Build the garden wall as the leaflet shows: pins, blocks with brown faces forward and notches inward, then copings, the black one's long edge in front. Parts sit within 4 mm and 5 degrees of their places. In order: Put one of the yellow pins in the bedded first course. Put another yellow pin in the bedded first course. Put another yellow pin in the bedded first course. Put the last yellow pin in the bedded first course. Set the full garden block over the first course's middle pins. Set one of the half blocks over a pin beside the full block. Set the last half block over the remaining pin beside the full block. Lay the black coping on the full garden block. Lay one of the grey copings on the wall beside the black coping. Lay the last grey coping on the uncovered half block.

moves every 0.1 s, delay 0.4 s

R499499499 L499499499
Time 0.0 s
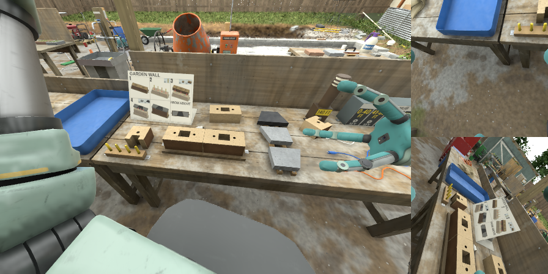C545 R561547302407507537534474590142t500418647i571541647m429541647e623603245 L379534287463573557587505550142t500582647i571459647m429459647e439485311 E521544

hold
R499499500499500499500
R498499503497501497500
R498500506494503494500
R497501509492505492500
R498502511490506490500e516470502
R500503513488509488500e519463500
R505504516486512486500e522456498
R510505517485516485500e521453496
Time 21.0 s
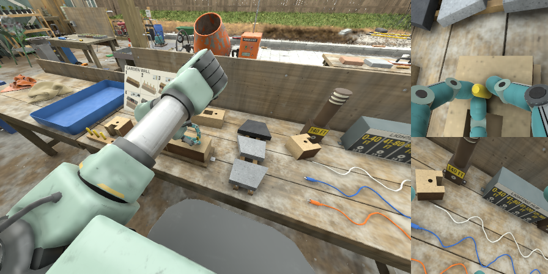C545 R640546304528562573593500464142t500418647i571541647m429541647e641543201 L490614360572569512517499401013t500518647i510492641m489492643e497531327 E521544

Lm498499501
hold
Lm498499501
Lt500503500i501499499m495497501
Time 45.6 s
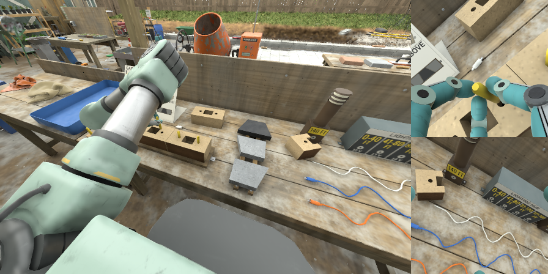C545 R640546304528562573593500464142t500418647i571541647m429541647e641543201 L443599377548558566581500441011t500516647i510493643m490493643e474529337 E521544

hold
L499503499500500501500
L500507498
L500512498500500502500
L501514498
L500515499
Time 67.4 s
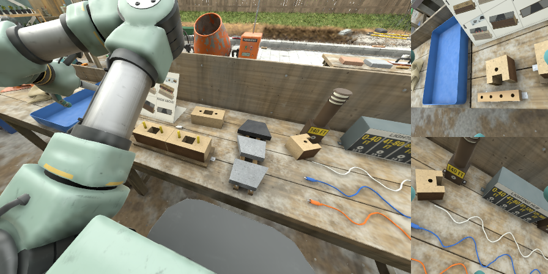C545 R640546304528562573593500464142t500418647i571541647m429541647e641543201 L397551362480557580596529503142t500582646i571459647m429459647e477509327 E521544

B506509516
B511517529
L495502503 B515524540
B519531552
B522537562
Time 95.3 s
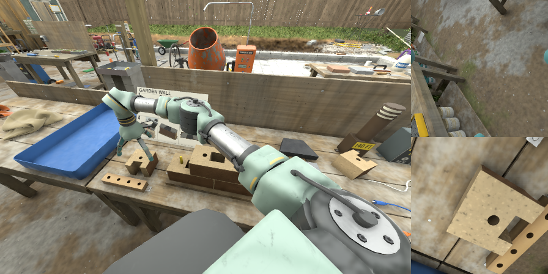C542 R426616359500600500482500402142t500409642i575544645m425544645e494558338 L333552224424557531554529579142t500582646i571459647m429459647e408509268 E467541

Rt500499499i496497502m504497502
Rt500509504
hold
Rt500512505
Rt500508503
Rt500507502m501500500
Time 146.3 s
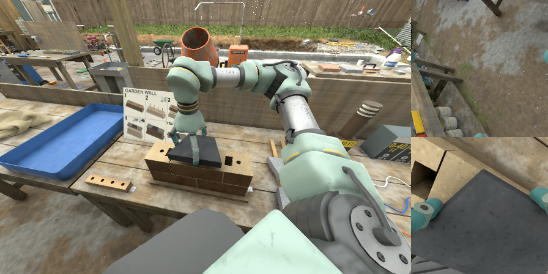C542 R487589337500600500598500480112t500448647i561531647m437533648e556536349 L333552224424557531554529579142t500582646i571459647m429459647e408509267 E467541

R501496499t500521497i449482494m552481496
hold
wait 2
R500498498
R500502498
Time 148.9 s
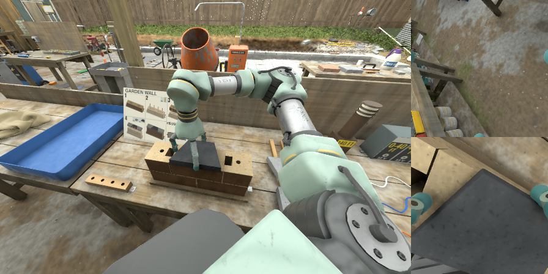C542 R487596337501600499598498480124t500433647i563531650m435533650e555540350 L332553224424557531554529579142t500582646i571459647m429459647e407510268 E467541

Rt500501500i513505494m494502496
Ri519506491m491501495
R501502499501500501500t500499500i516504493m493501495
Rt500496500i501502499m500501499
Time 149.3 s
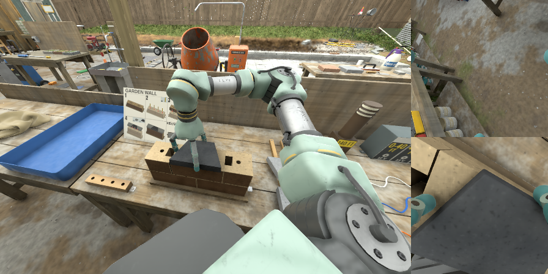C542 R487596337502600499598498480125t500440648i565536650m432538649e555540350 L332553224424557531554529579142t500582646i571459647m429459647e408510268 E467541

Rt500494499i493500503m503502501
R500499499t500494500i491500504m504502502
Rt500496499
R500496499i497500501
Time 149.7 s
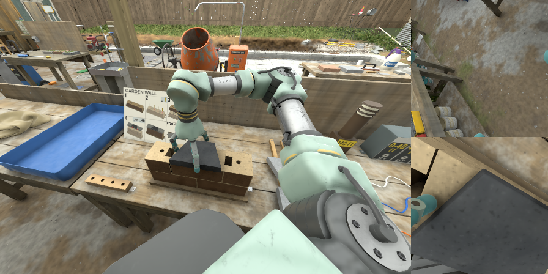C542 R487596337501600499598498480140t500441648i580541643m425538645e555540350 L333552224424557531554529579142t500582646i571459647m429459647e408509268 E467541

R500494499
R501489499i499500500
R501484498
R501478499
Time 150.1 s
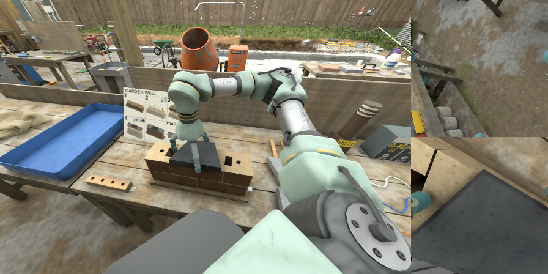C542 R487597337501600500598499480139t500434647i573541646m428541647e556541350 L333553224424557531554529579142t500582646i571459647m429459647e408510268 E467541

R500475499
R500475499
R500478498
R501483499
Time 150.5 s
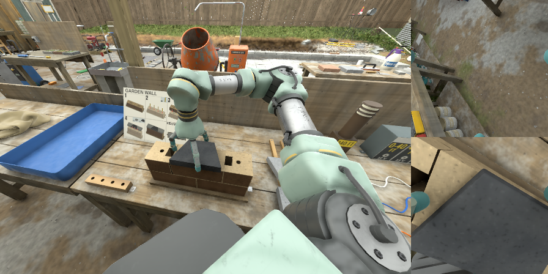C542 R487594337501600500598499480138t500433646i571541647m429541647e556539350 L333553224424557531554529579142t500582646i571459647m429459647e408509268 E467541

R501488499
hold
hold
hold
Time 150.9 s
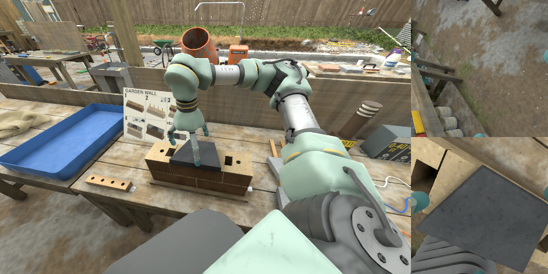C542 R487586337501600500598499480138t500433646i571541647m429541647e556534349 L333553224424557531554529579142t500582646i571459647m429459647e408510268 E467541

R500499499 B500500499
B500504492
B500510479
B501519463
B502526449
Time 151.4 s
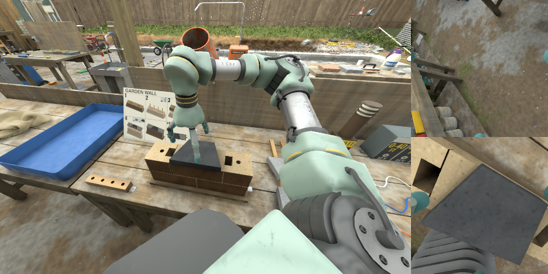C542 R487584337501600500598499480138t500433646i571541647m429541647e556533349 L333553224424557531554529579142t500582646i571459647m429459647e408510268 E467541

B503532437
R498499499 B503536428
B503539422
B503539421
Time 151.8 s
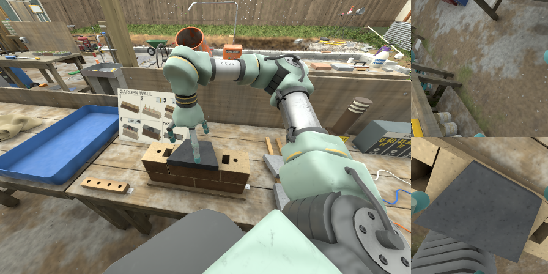C542 R487584337501600500598499480138t500433646i571541646m429541647e556533347 L332552224424557531554529579142t500582646i571459647m429459647e406510268 E467541

B504537423
B504533429
B503529439
B502524451
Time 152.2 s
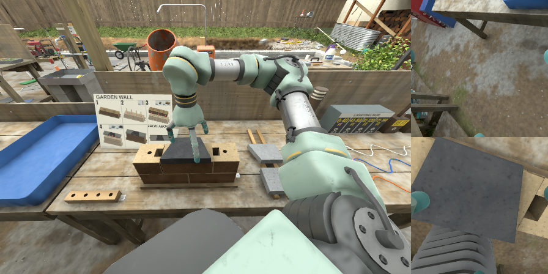C541 R487584338501600500598499480138t500433646i571541647m429541647e558533348 L332553226424557531554529579142t500582646i571459647m429459647e408511272 E467541

B501518465
B501509481
hold
hold
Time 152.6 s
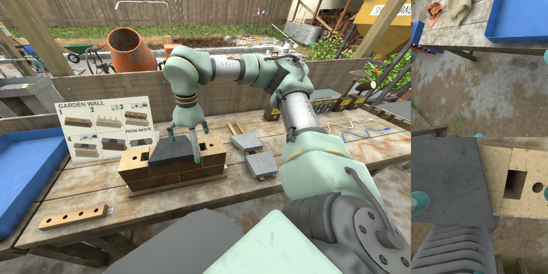C542 R487584337501600500598499480138t500433646i571541646m429541647e557533347 L333553224424557531554529579142t500582646i571459647m429459647e408510269 E467541

hold
hold
hold
hold
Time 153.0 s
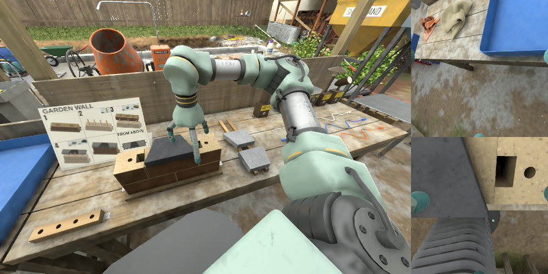C541 R488584337501600500598499480138t500433646i571541646m429541647e556533349 L333553225424557531554529579142t500582646i571459647m429459647e408510268 E467541

hold
hold
hold
hold
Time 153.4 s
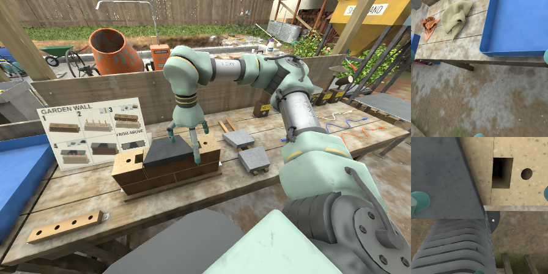C542 R487584337501600500598499480138t500433646i571541646m429541647e556533349 L333552224424557531554529579142t500582646i571459647m429459647e407509268 E467541

hold
R502499499
R508499501500498500500
R517499504500496500500
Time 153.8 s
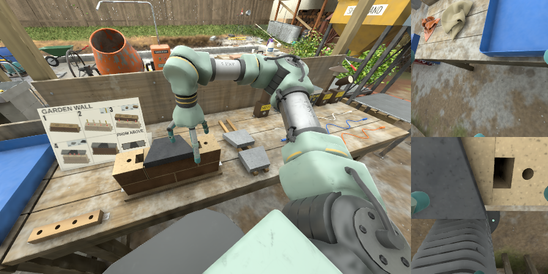C542 R487584337501600500598499480138t500433646i571541646m429541647e556533349 L332552224424557531554529579142t500582646i571459647m429459647e407510268 E467541

R533499509500493500500
R548500514500490500500
R560502518500488500500
R565505519500487500500
R566509519500486500500
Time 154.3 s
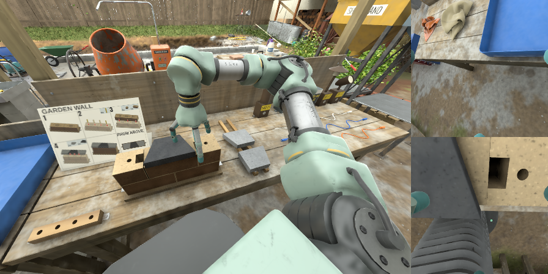C542 R492584338501600500599499484138t500433646i571541647m429541647e561533348 L333553224424557531554529579142t500582646i571459647m429459647e408509268 E467541

R566513519500486500500
R565516519500486500500
R564518519500486500500
R560525517500487500500
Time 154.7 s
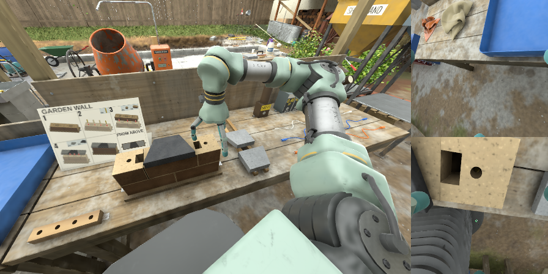C542 R510585344501600500600499496138t500433646i571541646m429541647e576535344 L332552224424557531554529579142t500582646i571459647m429459647e407509268 E467541

R555533516501488500500
R547543514501490500500
R541551512501491499500
R535554510500492499500
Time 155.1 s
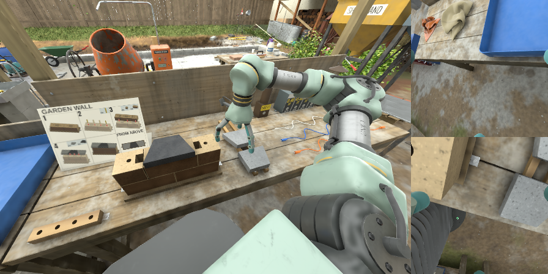C542 R534592352500600499599500514138t500433646i571541646m429541647e601544331 L332552225424557531554529579142t500582646i571459647m429459647e407510268 E467541

R531552508500493499500
R524541506501495500500
R517529504501496500500
R509515501
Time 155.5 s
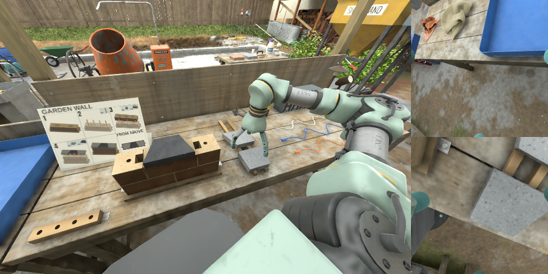C542 R547606356500600500597500524138t500433646i571541646m429541647e609551324 L332552225424557531554529579142t500582646i571459647m429459647e407510268 E467541

hold
hold
hold
hold
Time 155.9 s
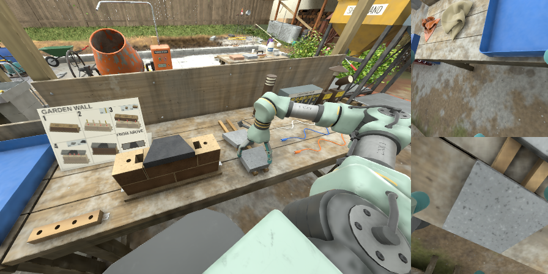C542 R556621359500600500595500530138t500433646i571541646m429541647e614555319 L332552225424557531554529579142t500582646i571459647m429459647e407510268 E467541

hold
hold
R499498499
hold
hold
Rt500508500
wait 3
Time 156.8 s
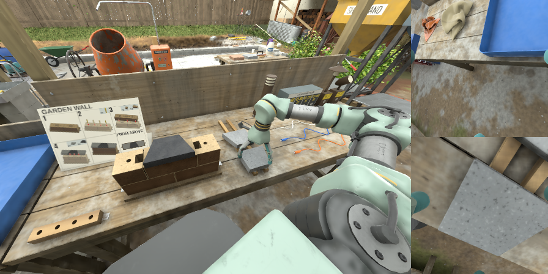C542 R556621359500600500595500531138t500433646i571541646m429541647e614556319 L332552225424557531554529579142t500582646i571459647m429459647e407510268 E467541

hold
hold
Rt500499500
hold
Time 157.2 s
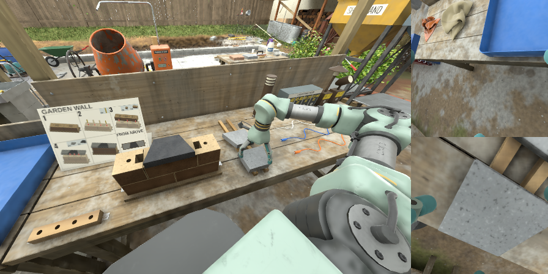C542 R556621359500600500595500531133t500441646i571541646m429541647e614556319 L332552225424557531554529579142t500582646i571459647m429459647e407510268 E467541

hold
R500502499
R499506499
R499515499
R499522499
R500527498
R500526498
R500520499
R500513499
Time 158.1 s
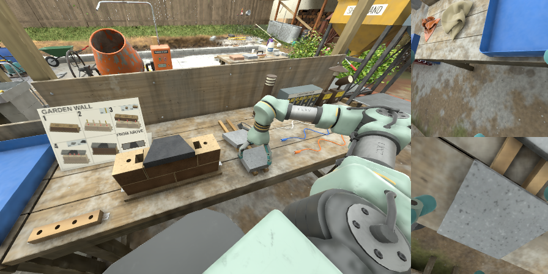C542 R556624359500600500595500531133t500441646i571541646m429541647e613556319 L332552225424557531554529579142t500582646i571459647m429459647e407510268 E467541

hold
hold
hold
hold
